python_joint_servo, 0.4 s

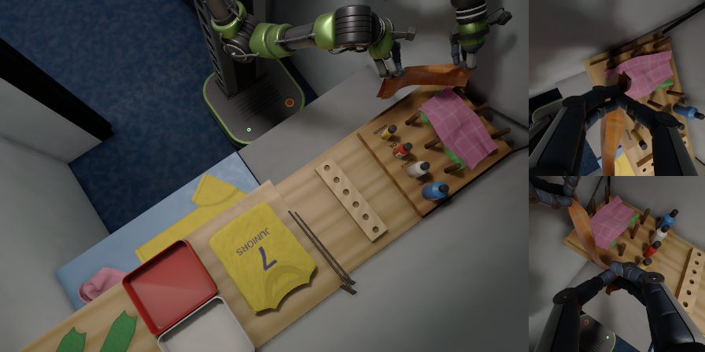R joints -31 17 118 36 -98 84, 534 119 529, 61 29 -73, 58 -80 17, 0, tips 0 -11 142, 12 -1 145, -12 2 143. L joints 6 17 123 13 -87 147, 608 275 529, 31 19 -93, 87 -45 20, 0, tips 0 7 141, 12 -4 145, -12 -4 144. Torso joints 814. Base. Camera 700 -405 1376, -16 10 -98, 57 82 0
right.servo_j([-0.549, 0.305, 2.055, 0.623, -1.717, 1.462])
right.gripper.move(0.000)
right.move_thumb(0.000, -0.011, 0.142)
right.move_index(0.012, -0.001, 0.145)
right.move_middle(-0.012, 0.002, 0.143)
left.servo_j([0.106, 0.296, 2.139, 0.231, -1.510, 2.568])
left.gripper.move(0.000)
left.move_thumb(0.000, 0.007, 0.141)
left.move_index(0.012, -0.004, 0.145)
left.move_middle(-0.012, -0.004, 0.144)
torso.move(0.814)
base.move(0.000, 0.000, 0.000)

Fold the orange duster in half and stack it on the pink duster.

right.servo_j([-0.497, 0.379, 1.945, 0.790, -1.657, 1.635])
right.move_thumb(0.000, 0.004, 0.136)
right.move_index(0.012, -0.016, 0.137)
right.move_middle(-0.012, -0.005, 0.140)
left.servo_j([0.135, 0.394, 2.000, 0.367, -1.510, 2.439])
left.move_thumb(0.000, -0.004, 0.136)
left.move_index(0.012, 0.007, 0.139)
left.move_middle(-0.012, 0.005, 0.140)
